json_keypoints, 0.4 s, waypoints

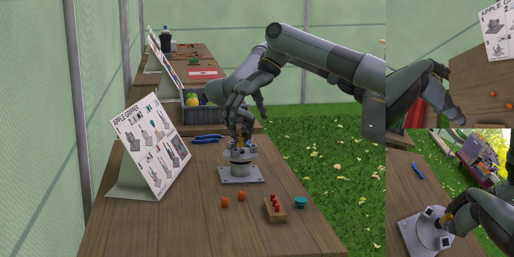R 474 -332 994, -2 -2 -100, -98 -18 2, 15, tips 18 31 123, 25 63 125, 6 60 124, -14 42 56. L 609 -54 1157, 0 0 -100, -100 0 0, 96, tips 17 13 122, 29 -106 123, 6 -107 125, -18 -107 121. Base. Camera 1219 1041 1510, -36 -88 -29, -92 39 -2
{"right": {"points": [476.3, -329.3, 1114.3, 491.0, -328.8, 994.0, 457.1, -335.0, 994.7], "thumb": [17.7, 30.7, 123.5], "index": [25.0, 63.2, 125.1], "middle": [5.6, 60.2, 124.4], "ring": [-13.5, 42.5, 56.4]}, "left": {"points": [608.8, -53.9, 1276.5, 550.8, -53.8, 1156.5, 666.8, -53.8, 1156.5], "thumb": [16.8, 12.6, 122.0], "index": [29.1, -106.0, 123.5], "middle": [5.6, -106.9, 124.6], "ring": [-18.0, -107.0, 121.0]}, "base": [0.0, 0.0, 0.000]}

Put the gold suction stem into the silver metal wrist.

{"right": {"points": [476.9, -330.1, 1107.7, 484.3, -330.0, 987.5, 463.9, -333.6, 988.0], "thumb": [21.4, 56.5, 113.5], "index": [23.9, 47.6, 119.8], "middle": [5.6, 49.4, 119.3], "ring": [-13.3, 41.7, 56.9]}, "left": {"points": [608.6, -53.7, 1276.7, 550.6, -53.5, 1156.7, 666.6, -53.5, 1156.7]}}
